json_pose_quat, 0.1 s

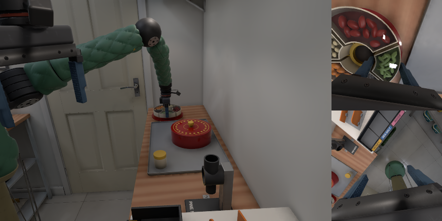R 637 80 1306, 0 0 -100, 0 -100 0, 110. L 216 1014 883, 0 0 -100, 57 -83 0, 70. Base. Camera 983 -77 1411, -54 76 -35, 83 56 -5
{"right": {"position": [0.637, 0.080, 1.306], "rotation": [0.001, 1.000, 0.000, -0.001], "gripper": 0.110}, "left": {"position": [0.216, 1.014, 0.883], "rotation": [0.000, -0.955, -0.296, 0.000], "gripper": 0.070}, "base": [0.000, 0.000, 0.000]}

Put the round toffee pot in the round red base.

{"right": {"rotation": [0.002, 1.000, 0.000, -0.001]}, "left": {"position": [0.216, 1.013, 0.895]}}
